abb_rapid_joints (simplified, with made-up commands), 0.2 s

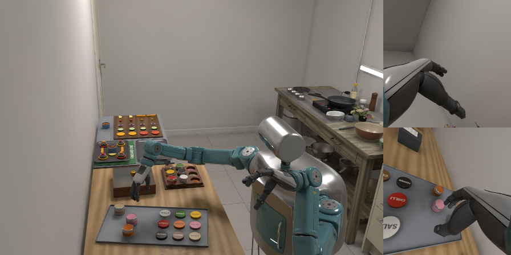R joints 69 59 -33 87 80 -80 -14, 586 -383 119, 0 0 -100, 86 51 0, 60, tips 15 9 124, 24 84 126, 7 85 125. L joints 94 36 -16 144 23 -115 38, 455 260 468, 88 9 -46, -45 -8 -89, 96, tips 15 12 123, 21 -106 124, 4 -106 125. Torso joints 218. Base. Camera 1036 1012 1059, -41 -83 -38, -90 44 3
T_ROB_R: MoveAbsJ [69.4,58.7,-33.5,86.6,79.7,-79.8,-14.2], v10, fine, tool0;
T_ROB_R: g_MoveTo 59.7;
T_ROB_R: Set_thumb [14.8,9.5,124.4];
T_ROB_R: Set_index [24.2,83.8,125.6];
T_ROB_R: Set_middle [6.8,84.5,125.4];
T_ROB_L: MoveAbsJ [93.5,36.0,-15.5,143.8,23.3,-115.1,38.2], v10, fine, tool0;
T_ROB_L: g_MoveTo 96.0;
T_ROB_L: Set_thumb [15.2,12.0,123.1];
T_ROB_L: Set_index [21.2,-105.7,124.2];
T_ROB_L: Set_middle [4.1,-106.2,125.3];
Set_torso [217.7];
Set_base [0.0,0.0,0.0];

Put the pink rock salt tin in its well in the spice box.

T_ROB_R: MoveAbsJ [73.9,50.2,-36.7,78.4,74.2,-79.1,-14.9], v300, fine, tool0;
T_ROB_R: g_MoveTo 60.0;
T_ROB_R: Set_thumb [14.9,8.9,124.4];
T_ROB_R: Set_index [24.2,84.0,125.6];
T_ROB_R: Set_middle [6.7,84.7,125.4];
T_ROB_L: MoveAbsJ [93.5,36.0,-15.5,143.9,23.4,-115.1,38.2], v10, fine, tool0;
Set_base [0.1,0.0,0.0];
